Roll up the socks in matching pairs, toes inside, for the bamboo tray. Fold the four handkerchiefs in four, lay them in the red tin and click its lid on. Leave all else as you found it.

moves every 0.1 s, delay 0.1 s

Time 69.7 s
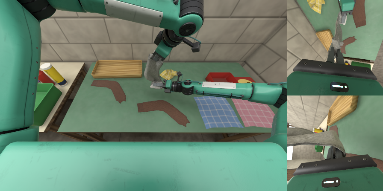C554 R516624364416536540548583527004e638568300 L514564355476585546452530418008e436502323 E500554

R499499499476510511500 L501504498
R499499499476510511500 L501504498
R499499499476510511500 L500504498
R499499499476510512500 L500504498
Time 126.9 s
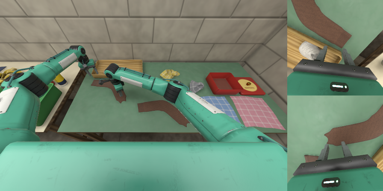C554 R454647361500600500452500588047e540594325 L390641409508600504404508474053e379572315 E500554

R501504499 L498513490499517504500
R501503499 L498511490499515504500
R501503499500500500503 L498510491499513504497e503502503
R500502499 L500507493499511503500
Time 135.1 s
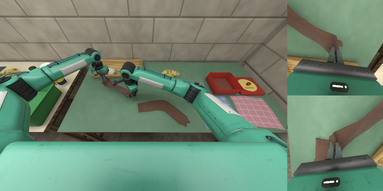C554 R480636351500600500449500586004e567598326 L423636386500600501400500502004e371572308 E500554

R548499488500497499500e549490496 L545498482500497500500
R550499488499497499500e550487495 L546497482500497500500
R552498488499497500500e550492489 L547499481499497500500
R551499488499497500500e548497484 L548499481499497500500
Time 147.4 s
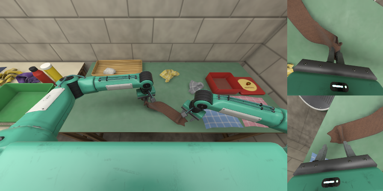C554 R569645314503600502431500572056e651581273 L502641342501600503403502476007e410587326 E500554

R500489507504496496500 L499462501505491498500
R499489507504496496500 L499460502505490498500
R500490507504496496500 L499461502505490498500
R500491508504496497503 L498462502505490498500
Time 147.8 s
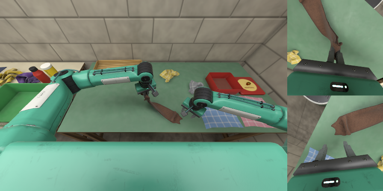C554 R569641318508599508427500568056e650581276 L502623343503599511407507463007e409581329 E500554

R500491508503496497500 L498462502505491497500
R500491506503496497500 L498462503505491498500
R499491505503498497500 L496463503505492499500e501473506
R499491505503499497500 L496463503505492501500e498461507
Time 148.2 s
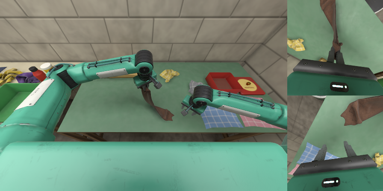C554 R570637321511598514423500564059e649580278 L502607345504598519413513452007e409574330 E500554

R499491505504499497500 L494462504505492501500e500454506
R499491505504498497500e497498507 L493460504505491501500e498452504
R498491505503498497500 L490459505505491501500e497453500
R497490506503499497500 L489457507505491502500e497451498
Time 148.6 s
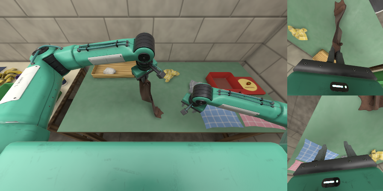C554 R569633323515597519422500562059e648580280 L499591347500596527420516442007e408556333 E500554

R497492505503499497500 L488457507506491502500e496449495
R497492505504499498500 L488456507506491501500e497450492
R497492505504498498500 L487456508505491501500e495449488
R497491505503498497500 L487457508505490501500e496454487
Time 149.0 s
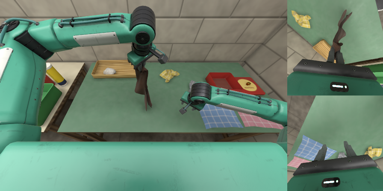C554 R568631326518595524421500561059e647580283 L495573350494594534428519434007e407535330 E500554

R497491505503499497500 L486457508506490501500e497459486
R496492505503499498500 L486458508506491502500e497460484
R496493504503499498500 L486460508505492502500e497466485
R497493504503499498500 L486461507505492501500e498467484
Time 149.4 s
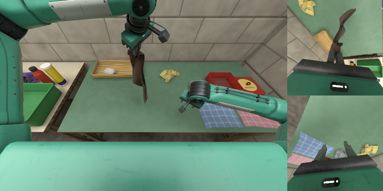C554 R567627329520594528419500559059e645580286 L489555354487591540437523426007e405515324 E500554

R497493504503499498500 L486463507505492501500e498467482
R496493503502499498500 L487466507504493501500e500473484
R496494503502499498500 L489469506504493501500e501476485
R497495503502499498500 L489471506504494501500e501476484
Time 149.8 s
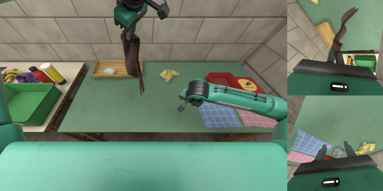C554 R566625331523592532418500558059e644580289 L484540357481588544445527421007e404502317 E500554

R498495503 L490474505504495501500e501481487
R498495502502500499500 L491478503503495501500e501488492
R498496502502500499500 L493483502502496500500e502490493
R498497501501499499500 L495487502502497500500e502490493
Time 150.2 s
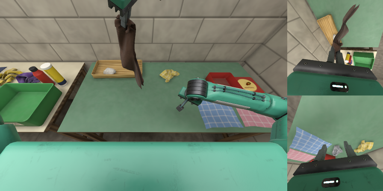C554 R566623332524591534418500557059e642580291 L481531360476586546450530419007e405494311 E500554

L497492501e502493495
Le501498499
L499499498
hold
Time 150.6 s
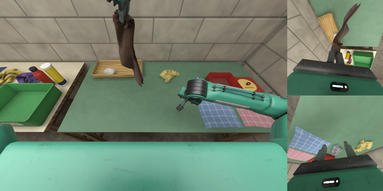C554 R565623333524590535418500557059e642580291 L480528360476585547452531418007e405491309 E500554

hold
hold
hold
hold
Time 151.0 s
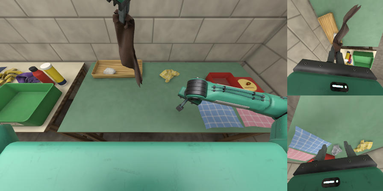C554 R565623332524590535418500557059e642580291 L480528360476585547452531418007e405491309 E500554

hold
hold
hold
hold
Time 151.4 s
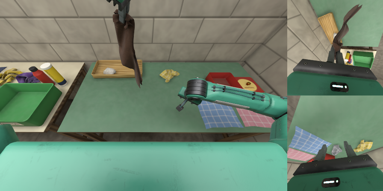C554 R565623332524591535418500557059e642580291 L480528360476585547452531418007e405491309 E500554

hold
hold
hold
hold
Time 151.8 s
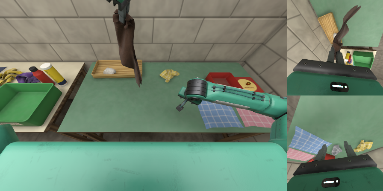C554 R565623332524591535418500557059e642580291 L480528360476585547452531418007e405491309 E500554

hold
hold
hold
hold
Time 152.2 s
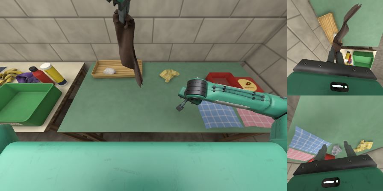C554 R565623332524591535418500557059e642580291 L480528360476585547452531418007e405491309 E500554

R499499500501499500500
R498499503502498499500
R498498507503496498500
R497497511504493498500
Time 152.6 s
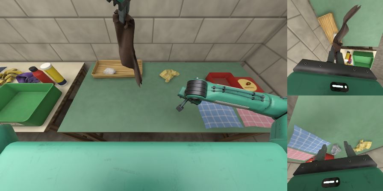C554 R565623334524590537416500555059e642580291 L480528360476585547452531418007e405491309 E500554

R496496513504491498500
R496495516506489496500
R496493520507487495500
R495491523509485494500e498501501
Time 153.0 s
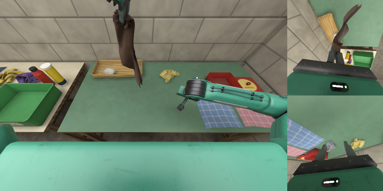C554 R564622339522586545411500545059e642579292 L480528360476585547452531418007e405491309 E500554

R494489525510483492500e499501501
R493488527511481490500e500500501
R493485529512480487500e499498503
R493482530514479485500e498499502
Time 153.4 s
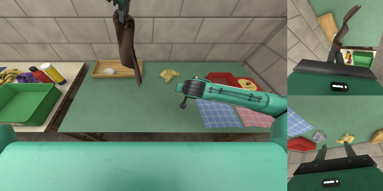C554 R562617352518575564402508518059e642579292 L480528360476585547452531418007e405491309 E500554

R491479530515477482500e499499501
R491476529516477479500e498498502
R489473529517477475500e499499503
R487470528518477472500e499499503
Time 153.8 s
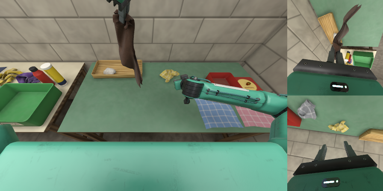C554 R558609365511555583406534490059e641578293 L480528360476585547452531418007e405490309 E500554

R485467526520477468500e499498503
R484466522521478465500e500497502
R482465518523479462500e500496502
R479464513524481459500e500498502
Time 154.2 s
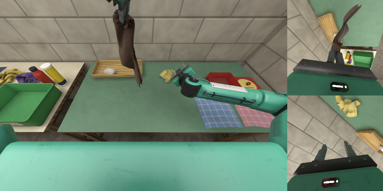C554 R552595376500525597439576480059e641577294 L480528360476585547452531418007e405491309 E500554

R477465509526483455500e499497503
R474467504527485453500e499497503
R472469500529487451500e499499502
R471473495531490451500e500498502
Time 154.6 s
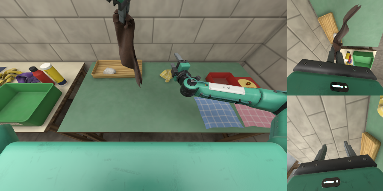C554 R542581380480493598502600507059e640575295 L480528360476585547452531418007e405490309 E500554

R469478490533492449500e499497503
R468484487535494448500e499497503
R468490484536496449500e498498503
R468496482538497450500e498498503
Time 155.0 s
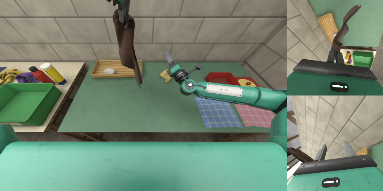C554 R529573376455471584562558553059e640574296 L480528360476585547452531418007e405490309 E500554

R469502480540498451500e498498503
R472509480541499452500e499496503
R474514480542500453500e499496503
R477520481543500455500e498498503
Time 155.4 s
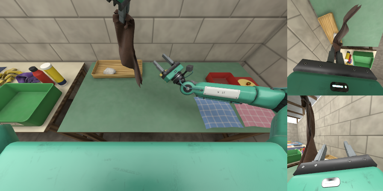C554 R517576368430468564572471563059e640573297 L480528360476585547452531418007e405490309 E500554

R480524482544500457500
R484528485543499459500
R488531487543499460500
R491532490541498463500
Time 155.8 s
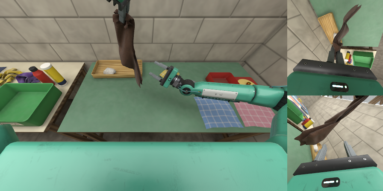C554 R510587361413482546531407521059e639571298 L480528360476585547452531418007e405491309 E500554

R495533493540497465500
R498533495539497467500
R501532497538496469500
R503530500535496471500
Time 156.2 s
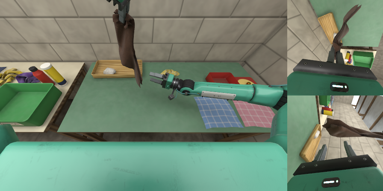C554 R509601359407502538484408464059e639570299 L480528360476585547452531418007e405490309 E500554

R505528502533495472500
R506526502530495474500
R507523503527495477500
R507521504524495480500
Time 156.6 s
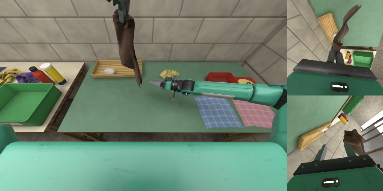C554 R511613360409520536459447426059e639570299 L480528360476585547452531418007e405490309 E500554

R507517505522495482500
R507514504518496484500
R506512504515497486500
R505510503513497489500
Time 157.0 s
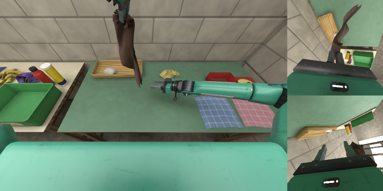C554 R515621362413532538456484412059e639569300 L480528360476585547452531418007e405490309 E500554

R504507502510498492500
R503504501506498495500
R501501500503499497500
hold
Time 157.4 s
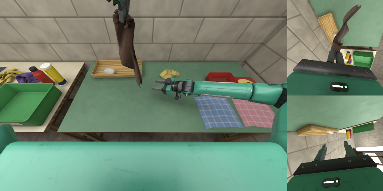C554 R516623363415535539458499409059e639568300 L480528360476585547452531418007e405490309 E500554

R499499499
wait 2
L504500500500499501500
L510501501501498502500
L517502502501498503500e525491502
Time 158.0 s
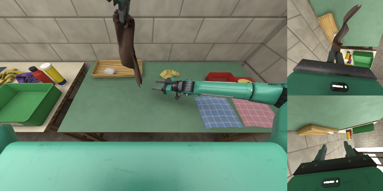C554 R517624364415536539458500409059e639568300 L481528360475585547452531418007e406490309 E500554

L522503503501497503500e531485498
L524502503502497504500e535488500
L525503504502496504500e537495505
L526503504502496504500
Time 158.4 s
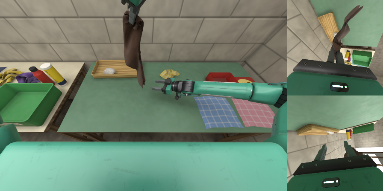C554 R516624364415536539458500409059e639568300 L489530362469583547454530417007e418486309 E500554

L525503504502497504500
L523503503502497504500e536497499
L520502503501497503500e535492493
R499499498 L516501501501498502500e528494495
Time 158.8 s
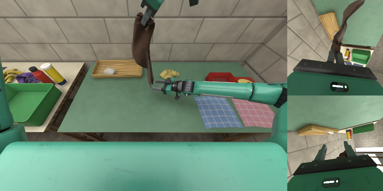C554 R516624364415536539458500409059e638568300 L500531364461580547456529415007e433484310 E500554

L511500500501499502500
L504500500501499501500
hold
hold
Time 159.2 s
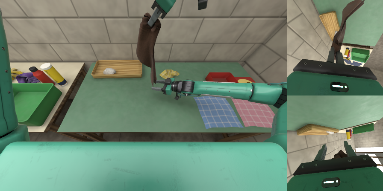C554 R516624364415536539458500409059e638568300 L506532366458578546457528414007e441483309 E500554

hold
hold
hold
hold
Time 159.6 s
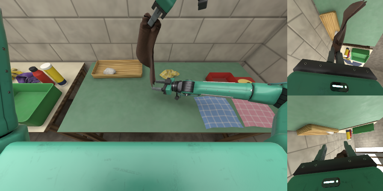C554 R516624364415536539458500409059e638568300 L506532366458578547458528414007e442483309 E500554

hold
hold
hold
hold
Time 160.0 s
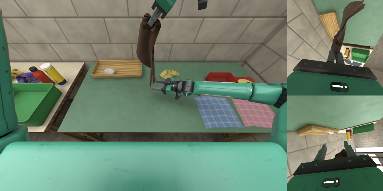C554 R516624364415536539458500409059e638568300 L506532366458578547457528414007e442483309 E500554

hold
hold
hold
hold
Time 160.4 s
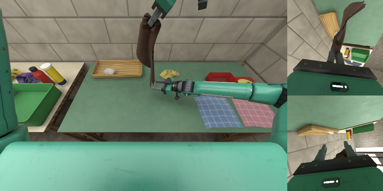C554 R516624364415536539458500409059e638568300 L506532366458578547457528414007e442483309 E500554

hold
hold
hold
hold
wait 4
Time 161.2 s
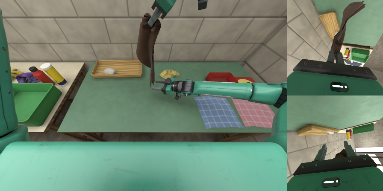C554 R516624364415536539458500409059e638568300 L506532366458578547457528414007e442483309 E500554

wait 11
L498500499499498498500
L498500499498496496500
L498500499497494495500
L497500500496493494500
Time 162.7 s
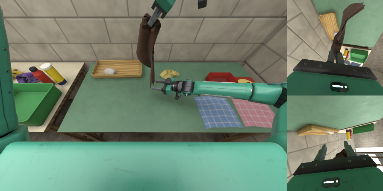C554 R516624364415536539458500409059e638568300 L506532366459580544460528413007e441483309 E500554

L497500499495492493500
L497500499495492492500e499501501
L497500499495491492500e501497496
L497499499496491492500
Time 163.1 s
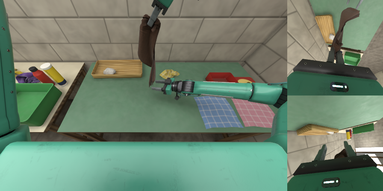C554 R516624364415536539458500409059e638568300 L505533366462586534473525407007e440485311 E500554

L497500499496492493500
L497500500496493494500
L498501500497495495500
L499500499498496496500
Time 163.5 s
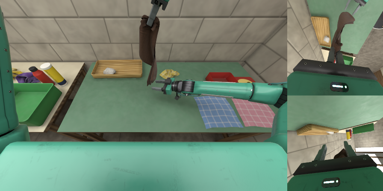C554 R516624364415536539458500409059e638568300 L504533366468591525486521403007e439485311 E500554

hold
hold
hold
hold
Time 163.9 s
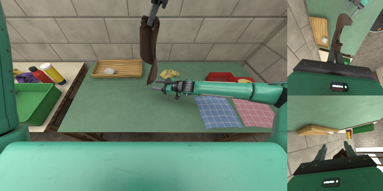C554 R516624364415536539458500409059e639568300 L504533366470593522491520402007e438486312 E500554

hold
hold
L498499498
hold
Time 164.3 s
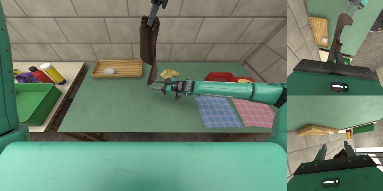C554 R516624364415536539458500409059e639568300 L504533366470593522490520402007e438486312 E500554

hold
L498499499
hold
hold
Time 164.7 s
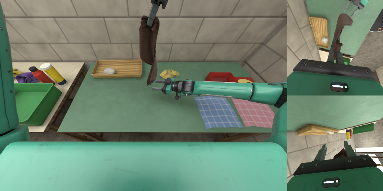C554 R516624364415536539458500409059e639568300 L504533366470593522490520402007e438486312 E500554

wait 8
L498499498500498501500e507497497
L498499497501496503500e513492493
L498498496501495506500e518491491
L497498496502494507500e520494493
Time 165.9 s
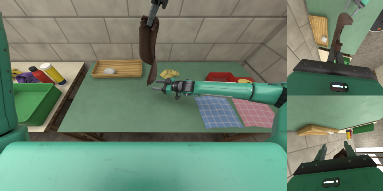C554 R516624364415536539458500409059e639568300 L504533366468592521493520402007e440484310 E500554

L496498496502493508500e522494491
L495498497502492509500e526493490
L496497496502491510500e527496492
L497497495503490510500
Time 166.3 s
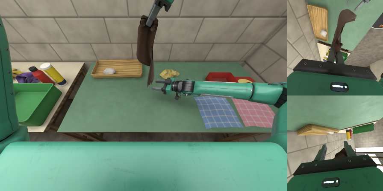C554 R516624364415536539458500409059e638568300 L503533365455587520500522402007e449480305 E500554

L497497495503491510500
L496497496503491510500
L496497495502491510500
L496498495502492509500
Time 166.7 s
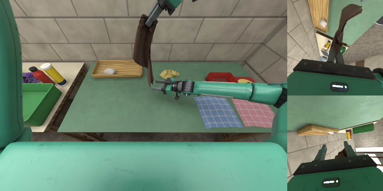C554 R516624364415536539458500409059e638568300 L502532364440579515509526404007e458480303 E500554

L497498496502493508500
L497497496502494507500
L498498496501495506500e515505498
L497498497501496504500e514503496
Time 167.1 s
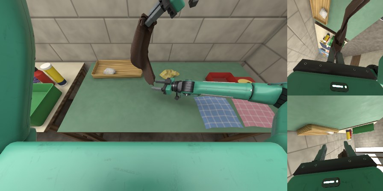C554 R516624364415536539458500409059e638568300 L501531363430570510516530406007e464482303 E500554

hold
hold
hold
hold
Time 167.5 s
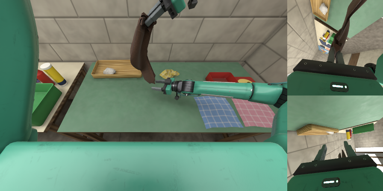C554 R516624364415536539458500409059e638568300 L501531362427568508518531407007e467482302 E500554

hold
hold
hold
hold
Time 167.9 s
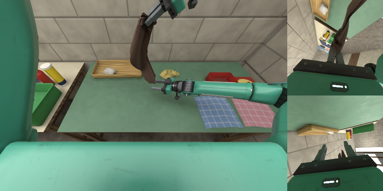C554 R516624364415536539458500409059e638568300 L501531362427568508518531407007e467482302 E500554

hold
hold
hold
hold
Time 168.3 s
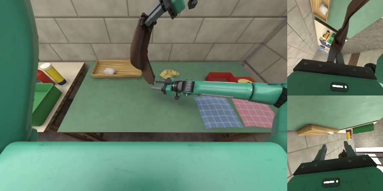C554 R516624364415536539458500409059e638568300 L501531362427568508518531407007e467482302 E500554

hold
hold
hold
R499499499500500500506
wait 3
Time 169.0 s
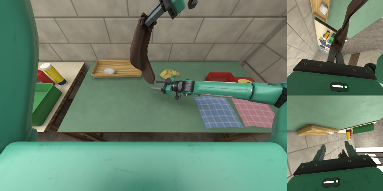C554 R516624364415536539458500409065e638568300 L501531362427568508518531407007e467482302 E500554

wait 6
R499499499501500500515
hold
hold
hold
hold
hold
R497498498
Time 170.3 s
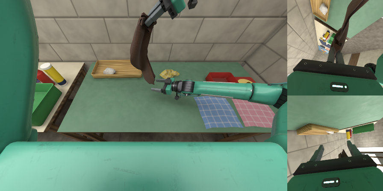C554 R516624364415535540458501409080e638569300 L501531362427568508518531407007e467482302 E500554

R493492498500499500500
R485481497500497500500
R478472495500495501500
R476471493500495501500
